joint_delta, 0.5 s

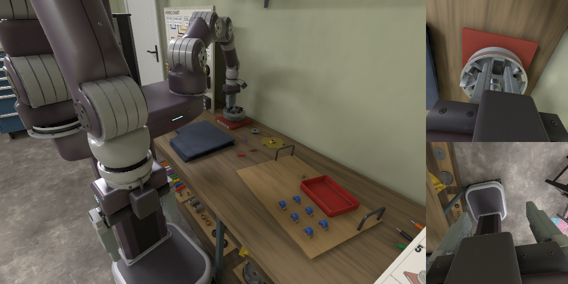R joints -3 15 26 114 0 25 3, 375 -170 236, 0 0 -100, 0 -100 0, 94. L joints 114 62 21 56 0 42 56, -147 652 98, 1 -1 -100, 18 98 -1, 22. Torso joints 796. Base. Camera 627 -252 555, -61 60 -51, 70 72 1

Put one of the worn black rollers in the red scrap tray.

L501511501494500492499500 B500500500
